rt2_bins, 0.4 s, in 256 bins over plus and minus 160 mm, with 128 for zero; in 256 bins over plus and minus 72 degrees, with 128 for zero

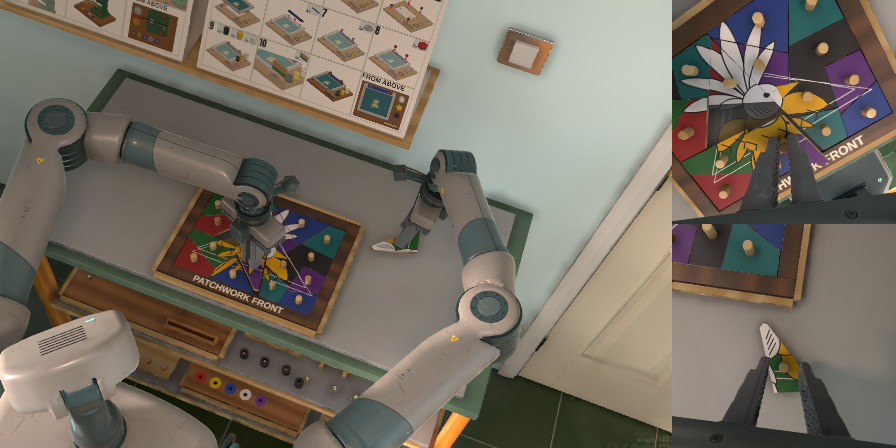R 756 -270 59, 0 19 -98, 100 -1 0, 36. L 562 -2 73, 0 0 -100, -40 -92 0, 12. Base. Camera -192 -312 1451, 54 11 -83, 34 -93 10

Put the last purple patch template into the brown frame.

0 128 130 128 128 128 128 182 128 130 128 128 128 128 255 128 128 128
